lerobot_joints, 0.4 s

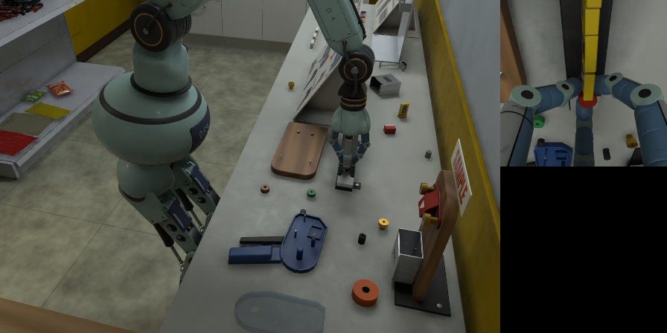R joints 8 35 105 -6 28 27, 483 -89 53, 6 -8 -100, 87 -49 9, 11, tips 0 -10 146, 13 8 146, -13 8 146. Torso joints 280. Base. Camera 463 -983 704, -20 76 -62, 97 25 0
{"j1.pos": 8.0, "j2.pos": 35.2, "j3.pos": 105.2, "j4.pos": -6.1, "j5.pos": 28.3, "j6.pos": 27.1, "grip.pos": 8, "thumb_x.pos": 0.0, "thumb_y.pos": -9.8, "thumb_z.pos": 145.8, "index_x.pos": 13.1, "index_y.pos": 7.7, "index_z.pos": 145.6, "middle_x.pos": -12.8, "middle_y.pos": 8.3, "middle_z.pos": 146.0, "t1.pos": 280.4, "forward.pos": 0.0, "left.pos": 0.0, "turn_left.pos": 0.0}

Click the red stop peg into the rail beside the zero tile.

{"j1.pos": 8.0, "j2.pos": 37.1, "j3.pos": 104.8, "j4.pos": -6.4, "j5.pos": 26.8, "j6.pos": 27.5, "grip.pos": 14, "thumb_x.pos": 1.0, "thumb_y.pos": 14.6, "thumb_z.pos": 129.7, "index_x.pos": -16.9, "index_y.pos": -7.2, "index_z.pos": 123.5, "middle_x.pos": 19.4, "middle_y.pos": -9.5, "middle_z.pos": 119.7, "t1.pos": 280.1, "forward.pos": -0.2, "left.pos": 0.0, "turn_left.pos": 0.0}
